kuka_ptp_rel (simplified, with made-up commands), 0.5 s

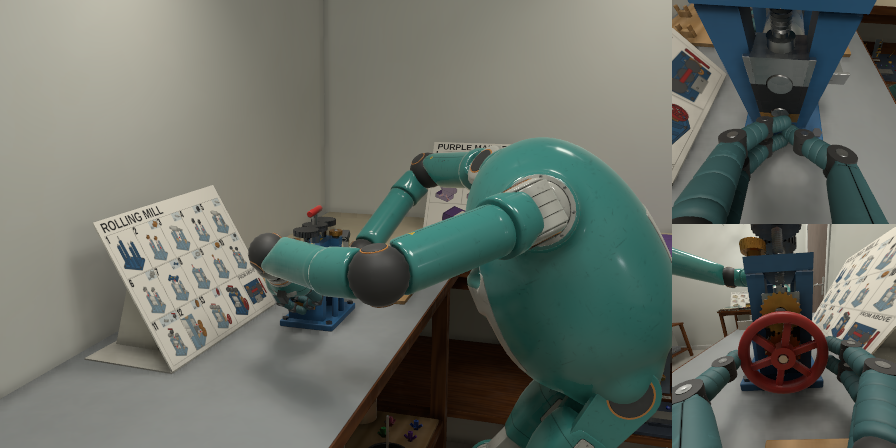R joints 66 83 -80 110 33 44 119, 449 -141 862, 26 97 2, 97 -26 -1, 87, tips 0 -53 145, 12 50 146, -12 51 146. L joints 86 61 -62 96 -56 59 -155, 491 42 856, -18 -74 -65, -97 25 -1, 0, tips 0 6 144, 12 -1 144, -12 -2 146. Torso joints 393. Base. Camera 312 1593 1369, 7 -97 -22, -100 -7 -1

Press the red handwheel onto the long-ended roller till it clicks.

R: PTP_REL {A1 -0.53, A2 1.18, A3 -0.18, A4 -0.16, A5 -0.44, A6 1.55, A7 0.30}
R: GRIP(71.6)
L: PTP_REL {A1 0.11, A2 -0.03, A3 -0.07, A4 0.15, A5 -0.13, A6 -0.10, A7 0.24}
L: SET_thumb({thumb_x 0.0, thumb_y 0.5, thumb_z 1.6})
